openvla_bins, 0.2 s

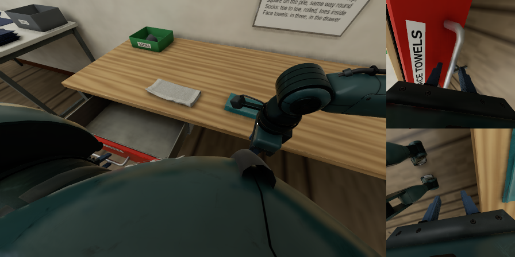R 172 51 377, 2 53 85, 40 -78 48, 48. L -390 145 588, 10 -26 96, -21 94 28, 40. Base. Head 20 55. Camera 1271, 0 -57 -82

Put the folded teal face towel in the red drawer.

128 128 128 128 128 128 112 128 130 123 128 128 128 92 128 128 128 128 128
